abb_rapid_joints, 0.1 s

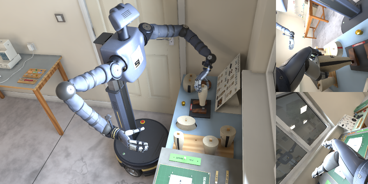R joints 25 115 -87 124 99 64 70, 380 -481 459, 83 55 -9, 56 -82 12, 96, tips 15 -12 123, 21 106 124, 4 106 125, -13 107 122, -28 104 102. L joints 61 51 -84 84 126 -60 -139, 506 176 239, 38 -43 -82, 74 67 0, 56, tips 15 -13 124, 21 -84 125, 4 -82 125, -13 -77 122, -28 -79 109. Torso joints 764. Base. Camera 831 -1106 1477, -42 61 -68, 88 44 -15
T_ROB_R: MoveAbsJ [24.6,114.8,-87.5,123.7,99.0,64.1,69.6], vmax, fine, tool0;
T_ROB_R: g_MoveTo 96.0;
T_ROB_R: Set_thumb [15.0,-12.1,123.0];
T_ROB_R: Set_index [21.1,105.7,124.2];
T_ROB_R: Set_middle [4.0,106.3,125.3];
T_ROB_R: Set_ring [-12.5,106.7,121.6];
T_ROB_R: Set_little [-28.1,104.4,102.2];
T_ROB_L: MoveAbsJ [61.0,51.2,-84.1,84.0,126.3,-60.1,-138.5], vmax, fine, tool0;
T_ROB_L: g_MoveTo 55.5;
T_ROB_L: Set_thumb [15.3,-12.7,124.3];
T_ROB_L: Set_index [20.9,-84.4,125.2];
T_ROB_L: Set_middle [3.7,-82.0,125.1];
T_ROB_L: Set_ring [-12.5,-76.9,121.5];
T_ROB_L: Set_little [-28.0,-79.0,109.1];
Set_torso [764.4];
Set_base [0.0,0.0,0.0];

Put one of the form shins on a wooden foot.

T_ROB_R: MoveAbsJ [24.6,114.7,-87.4,123.7,99.1,64.1,69.5], vmax, fine, tool0;
T_ROB_R: Set_thumb [14.9,-12.0,123.1];
T_ROB_R: Set_index [21.1,105.6,124.3];
T_ROB_R: Set_ring [-12.6,106.7,121.6];
T_ROB_L: MoveAbsJ [58.3,55.2,-81.8,80.7,128.0,-64.6,-144.5], vmax, fine, tool0;
T_ROB_L: g_MoveTo 40.5;
T_ROB_L: Set_thumb [17.3,-35.8,120.3];
T_ROB_L: Set_index [20.3,-67.4,123.4];
T_ROB_L: Set_middle [3.8,-76.4,124.1];
T_ROB_L: Set_ring [-12.6,-76.8,121.5];
T_ROB_L: Set_little [-27.9,-78.9,109.1];
